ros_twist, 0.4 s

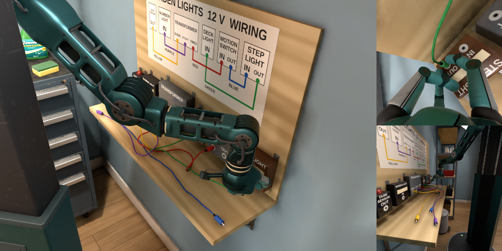R 125 -533 65, 53 -31 -79, 67 -41 62, 35, tips 0 30 106, 21 12 152, -20 12 152. Base. Camera -538 -442 690, 82 11 -56, 15 -99 3

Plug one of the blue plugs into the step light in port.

twist: {linear: {x: -0.032, y: 0.042, z: 0.045}, angular: {x: 0.00, y: 0.00, z: -0.36}}
gripper: {position: 0.034}
thumb: {thumb_x: 0.000, thumb_y: 0.000, thumb_z: 0.000}
index: {index_x: 0.000, index_y: 0.000, index_z: 0.000}
middle: {middle_x: 0.000, middle_y: 0.000, middle_z: 0.000}
cmd_vel: {linear: {x: 0.000, y: 0.000}, angular: {z: 0.000}}
